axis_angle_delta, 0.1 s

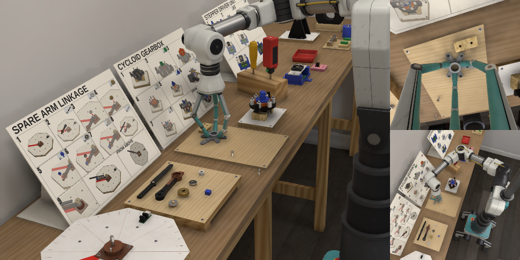R 499 7 17, 0 0 -100, -69 -72 0, 28, tips 0 -20 199, 18 10 200, -17 10 200. Camera -207 1316 770, 46 -77 -44, -87 -48 -6

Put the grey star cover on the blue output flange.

position: 0.0 -0.1 1.1; rotation: 0.11 0.12 0.99 0.5; gripper: 1.2; thumb: 0.0 1.6 -0.5; index: -2.2 -1.2 -0.8; middle: 2.3 -1.3 -0.9
